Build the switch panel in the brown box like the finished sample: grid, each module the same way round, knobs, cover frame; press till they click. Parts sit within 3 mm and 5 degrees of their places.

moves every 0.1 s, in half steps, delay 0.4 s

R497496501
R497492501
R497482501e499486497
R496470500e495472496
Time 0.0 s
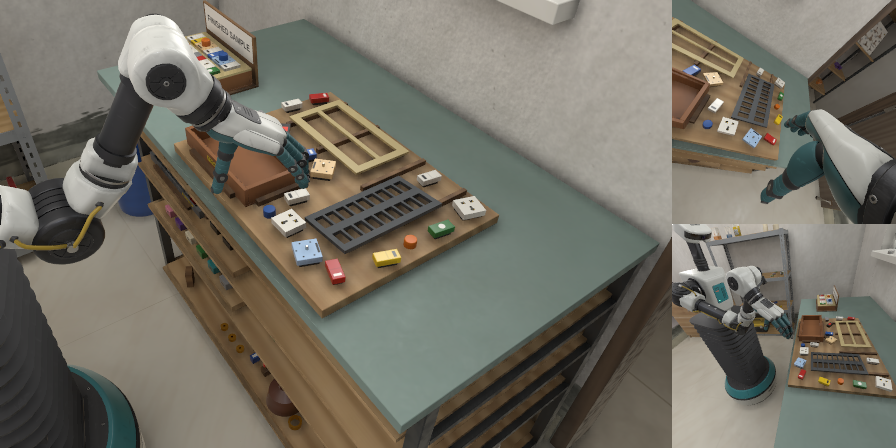C542 R481630414500600500594500533096t515488623i521606624m504606625r487607622l472604602e411643403

R495458502501500498500e492460494
R495452502e494454495
R497444501e498448495
R499446502e498448495
R499452502e496452494
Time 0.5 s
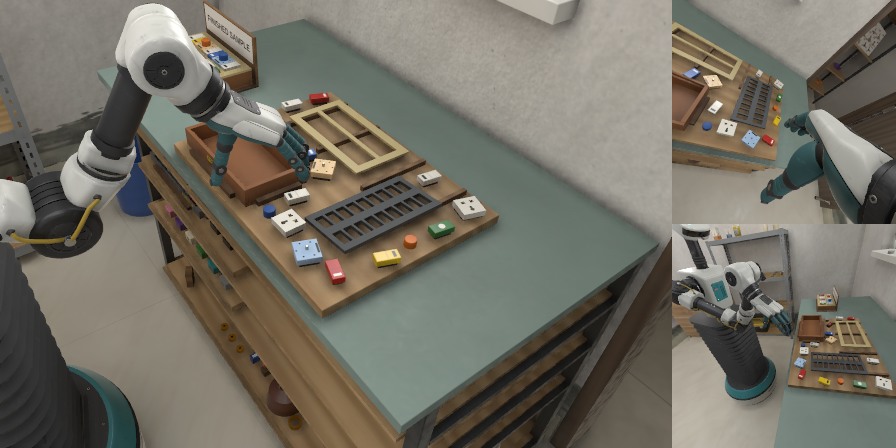C542 R481625414500600500594500533096t515488623i521606624m504606625r487607622l472604602e411639403

R497460501e494458495
R497462501e494460495
R497458501e496458496
R497458501e495458496
R497458501e495456496
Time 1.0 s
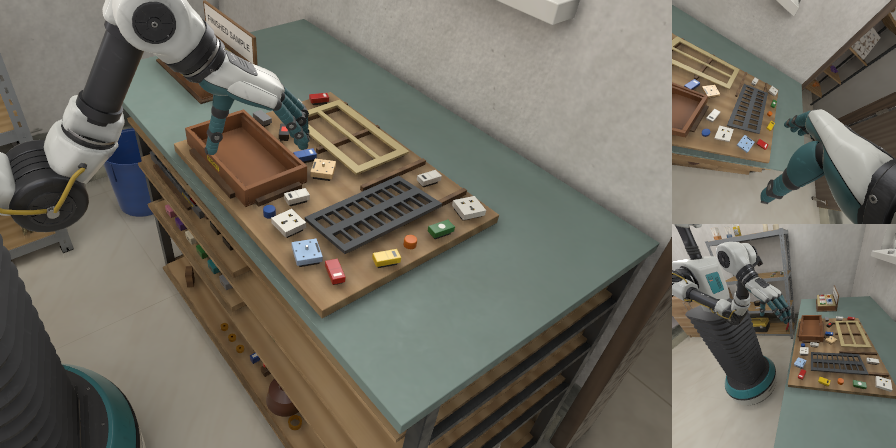C542 R481612414500600501594500533096t515488623i521606624m504606625r487607622l472604602e410626402

R497458501e495456496
R497458501e495456496
R497460501e495458496
R499458502e497456496
R498458504e497456496
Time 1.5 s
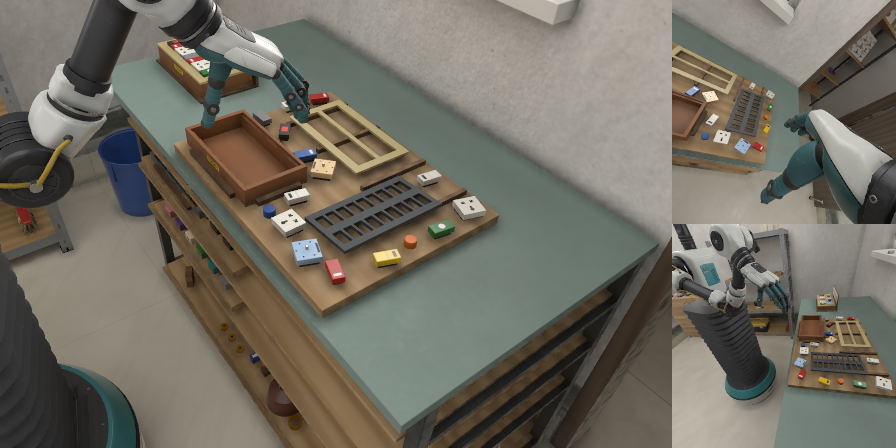C542 R481601414500600501594500533096t515488623i521606624m504606625r487607622l472604602e409614401

R496458503e496456498
R496456503e497456496
R497460501e497460496
R497472501e495466496
R497482501e496478498
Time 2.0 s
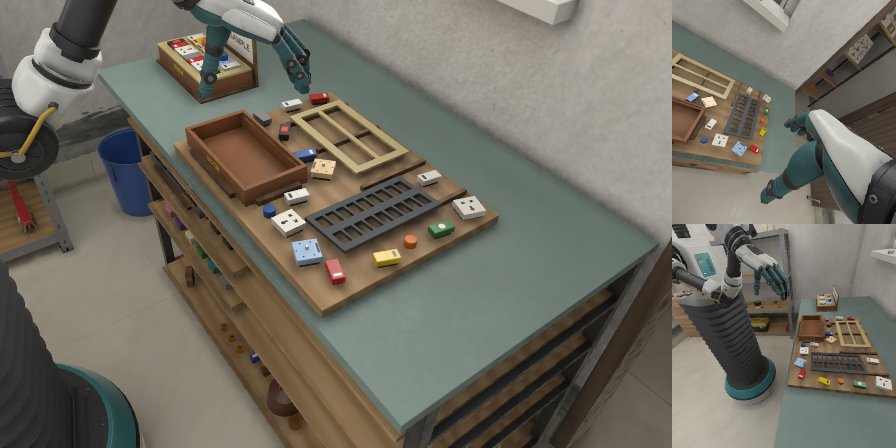C542 R481590414500600500594500533096t515488623i521606624m504606625r487607622l472604602e408602400

hold
hold
hold
R496494503500500500500
R496494503
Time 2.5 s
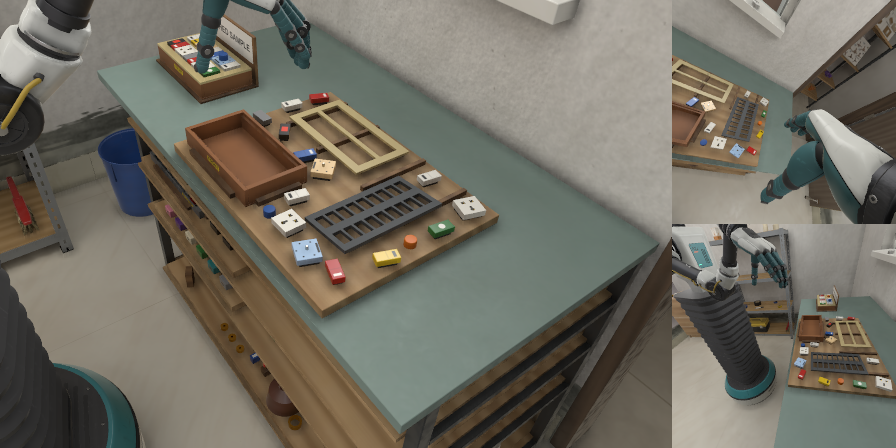C542 R481583414500600500594500533096t515488623i521606624m504606625r487607622l472604602e406592399

R497496496
R498502477500502500500
R500510451500508500500
R503520417500518500500
R505530391498524499500
R505534377498526499500
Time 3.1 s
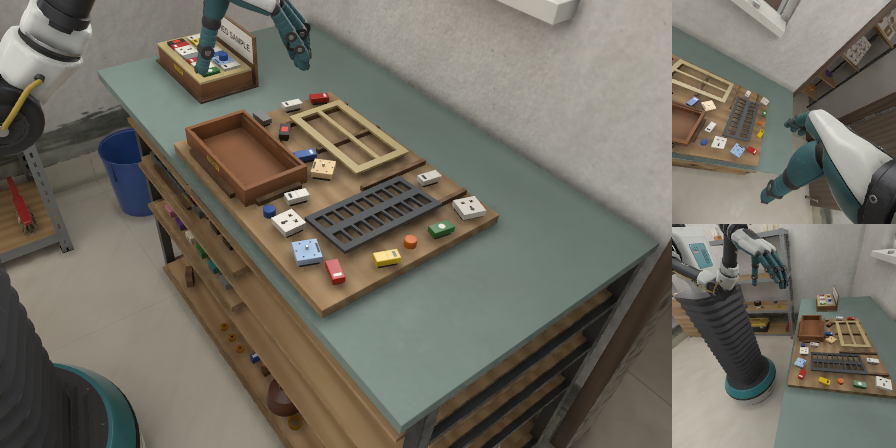C542 R481583413500600500594500533096t515488623i521606624m504606625r487607622l472604602e406593399

R505532377500528500500
R505532377500528500500
R506532380500528500500
R504532379500528500500
R504532379498528499500
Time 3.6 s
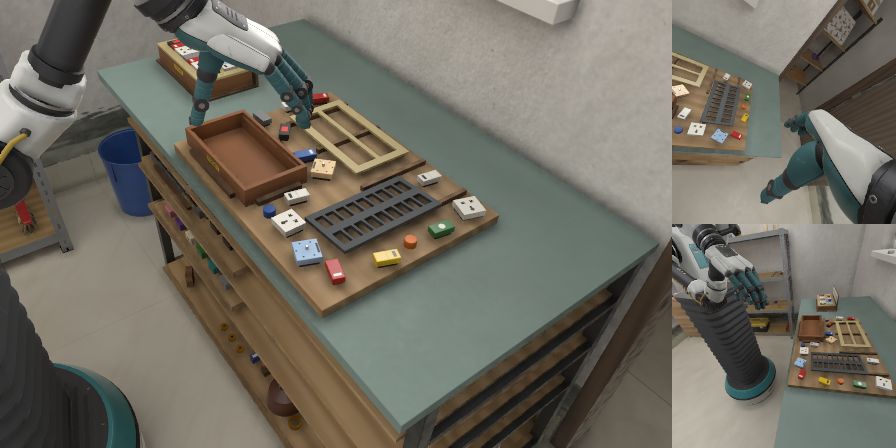C542 R483591390500600500599500517096t515488623i521606624m504606625r487607622l472604602e408602381

R504532379498528499500
R506534378500528500500
R506534378500528500500
R505534376498530499500
R505532377498530499500
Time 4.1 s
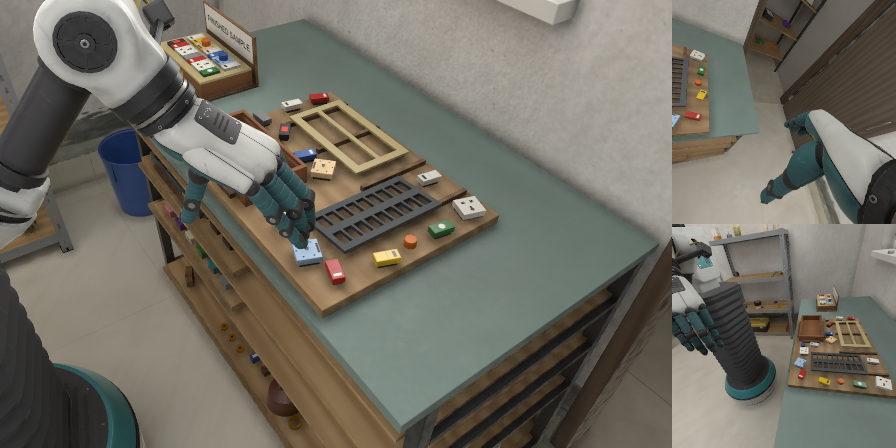C542 R485601356500600500600500491096t515488623i521606624m504606625r487607622l472604602e404608347

R506532380500528500500
R506532380501528498500
R505532377499528497500
R506532378498528499500
R506534380498528499500
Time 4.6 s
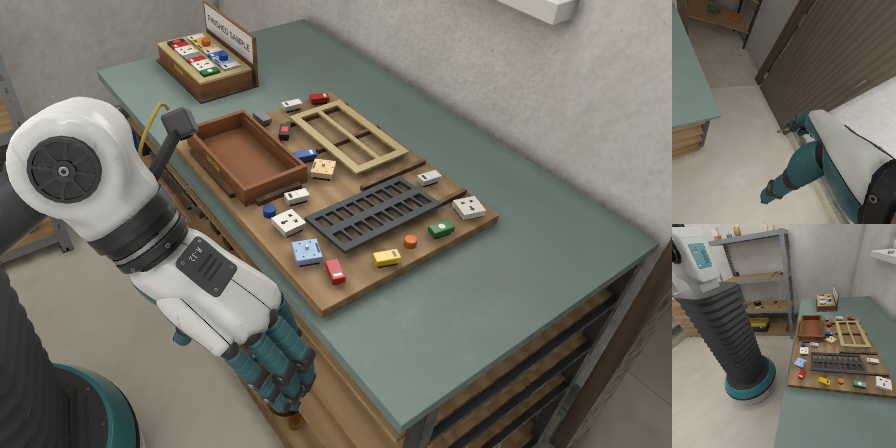C542 R487611322499600500593500464096t515488623i521606624m504606625r487607622l472604602e395601317

R505532386498526499500
R506528398498524499500
R504520419498520499500
R501514447498512499500
R501508471498508499500
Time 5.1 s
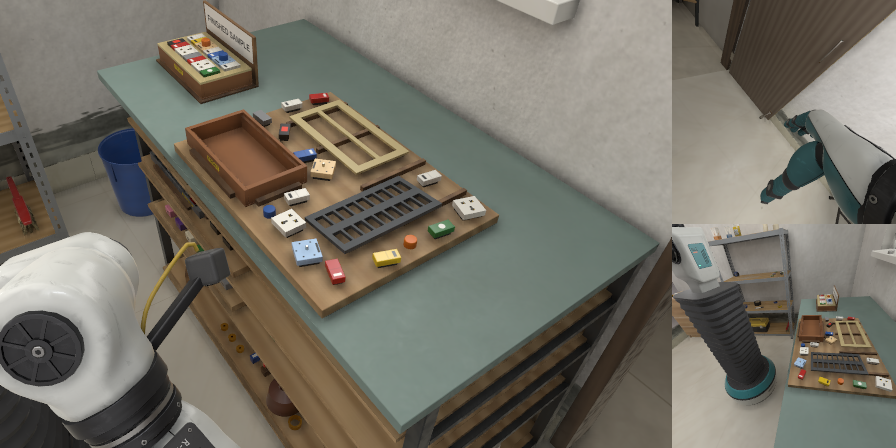C542 R489621288500600500581500441096t515488623i521606624m504606625r487607622l472604602e390593305

R498504486
R497508496
R497510501
R496508503
R497504501
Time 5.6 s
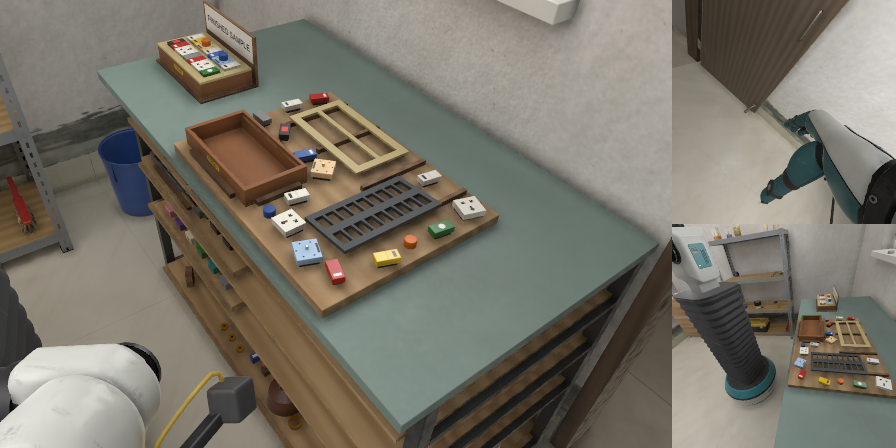C542 R491627268500600500571500429096t515488623i521606624m504606625r487607622l472604602e395591307

hold
hold
hold
hold
R496494503
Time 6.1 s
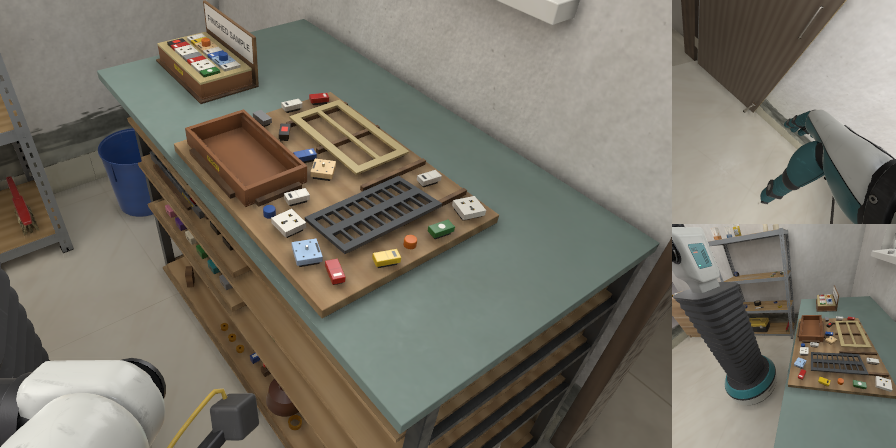C542 R491630267500600500570500429096t515488623i521606624m504606625r487607622l472604602e395591308

R494492504
R494492504
hold
R496496503
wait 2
Rm500497500
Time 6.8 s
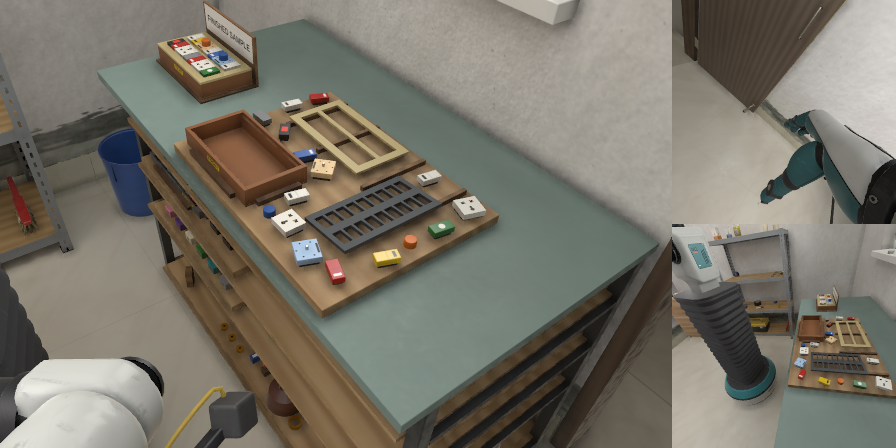C542 R490630268500600500570500429096t515488623i521606624m504606625r487607622l472604602e395591308

Ri498500500m500480498r500487501l500497502
Ri496500500m500453483r500460494l502476507
Ri495500500m502445459r502439468l506444494
Rm503461454r503450451l507440465
Ri498500500m502485468r502477453l504463454
Rr501496475l501492467
Rm500500496r500500491l500501486
hold
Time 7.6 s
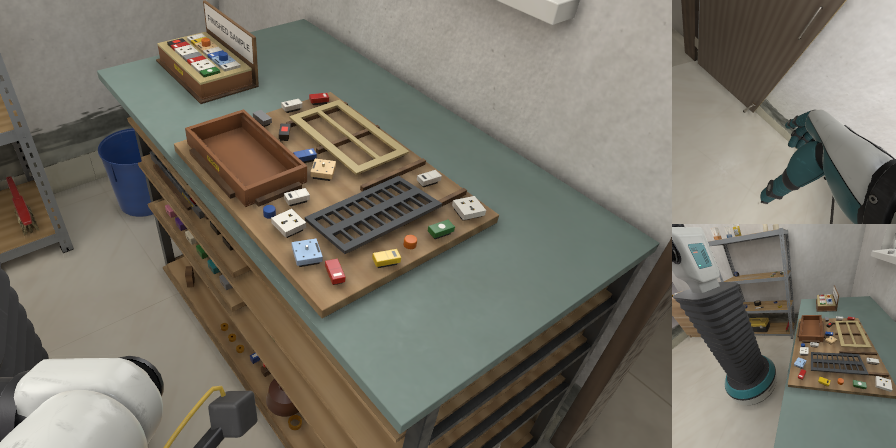C542 R490630268500600500570500429079t515488623i517606624m504558607r487563613l474575609e395591308

B502503504
Rl501500499 B508510514
B515519528
B521527540
Rl500500499 B526535551
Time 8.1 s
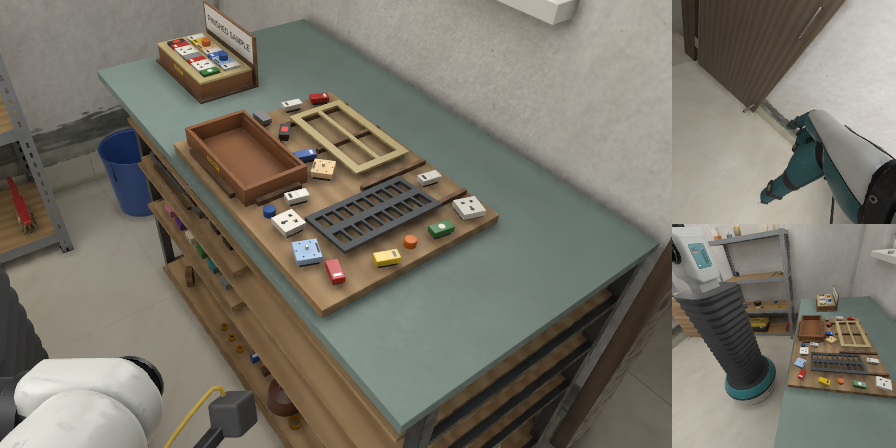C542 R490630268500600500570500429072t515488623i515606624m506544574r490540567l478539561e395591308

B531542560
B535547567
B537551572
B537553575
B537553576
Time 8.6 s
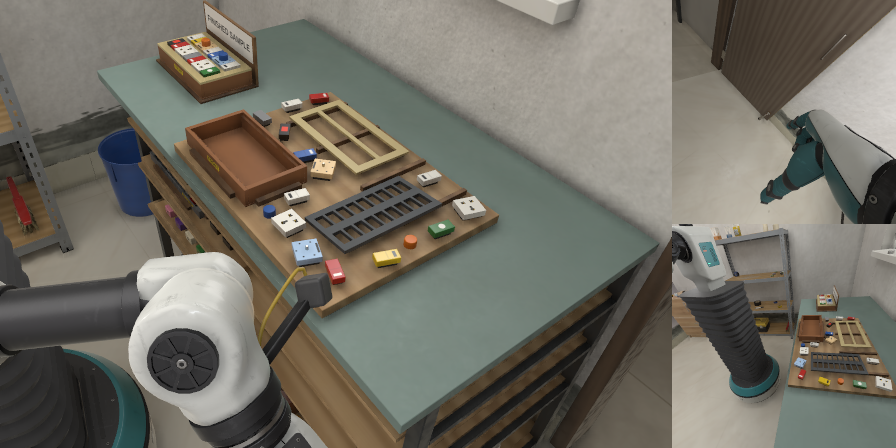C542 R509630301500600500578500438072t515488623i515606624m506544574r490540566l479539560e409592330

B536550572
B534546567
B530541560
B526536552
B521528540
